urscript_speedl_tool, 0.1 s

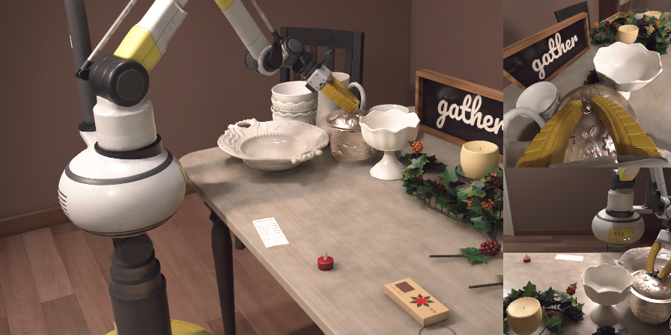R 268 709 2104, 73 65 -21, -26 -2 -96, 17. Camera 867, -3 39 92, 100 7 0

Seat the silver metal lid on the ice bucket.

speedl(in_tool([0.004, -0.013, 0.013, 0.00, 0.00, 0.00]), a=5)
rq_move(255)
